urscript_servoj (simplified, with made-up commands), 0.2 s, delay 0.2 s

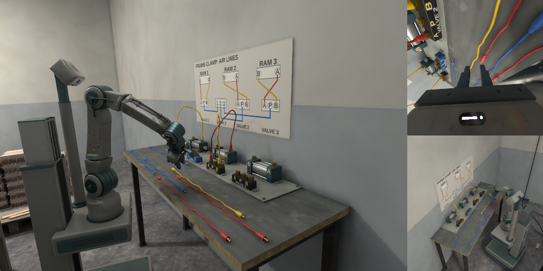R joints 38 2 9 120 38 72 1, 420 -52 89, 17 59 -79, -67 -51 -53, 23. Torso joints 289. Base. Camera 242 -1088 429, 27 94 -20, 96 -29 -4
servoj([0.6681, 0.0388, 0.1548, 2.0867, 0.6701, 1.2639, 0.0089])
rq_move(201)
set_torso([0.289])
set_base([0.000, 0.000, 0.0000])

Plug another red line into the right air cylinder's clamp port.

servoj([0.6639, 0.0741, 0.1330, 2.1044, 0.5961, 1.4158, 0.3358])
